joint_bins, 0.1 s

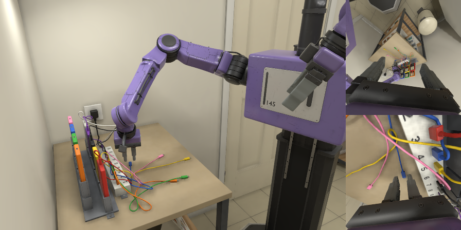R joints 124 48 24 91 -52 -78 170, 489 -434 824, -15 -24 -96, 85 -53 0, 23. L joints 152 61 67 129 -22 -81 18, 349 99 1157, 17 -48 -86, 94 34 0, 94. Torso joints 713. Base. Camera 926 333 1343, -61 -70 -37, -74 67 -3

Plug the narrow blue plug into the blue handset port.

128 128 128 128 128 128 128 62 128 128 128 128 128 128 128 255 128 128 128 128
